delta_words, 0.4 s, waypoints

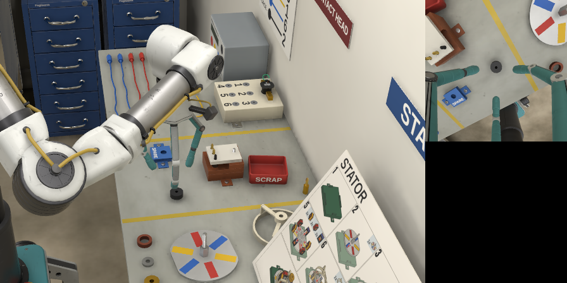R -50 947 1144, 0 100 0, -78 0 -62, 72, tips 0 -43 199, 37 21 200, -37 21 199. Base. Camera 1018, 2 60 80, 100 -4 0

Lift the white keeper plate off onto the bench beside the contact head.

R right 93 up 24 away 75 cw 22 open 7t500497500i503502500m497502500 B500500500
